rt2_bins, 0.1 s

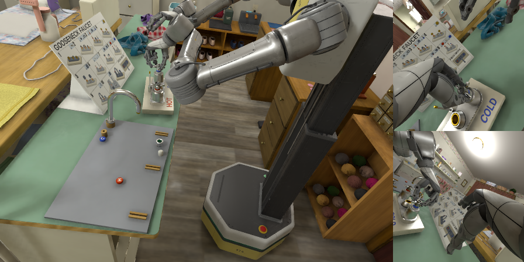R 698 -210 1031, 27 55 -79, 35 70 62, 104, tips 9 -10 133, 25 112 135, 6 113 135, -11 113 131. L 638 -29 961, 1 0 -100, -99 13 -1, 23, tips 15 -28 134, 26 -60 136, 7 -75 135, -11 -47 60. Base. Camera 266 935 1479, 11 -75 -66, -96 -25 12

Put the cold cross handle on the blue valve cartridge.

0 128 128 128 128 128 128 0 128 128 128 128 128 128 128 128 128 128 128 128 128 128 128 128 128 128 195 128 130 128 128 127 128 128 127 128 128 128 128 128 128 128
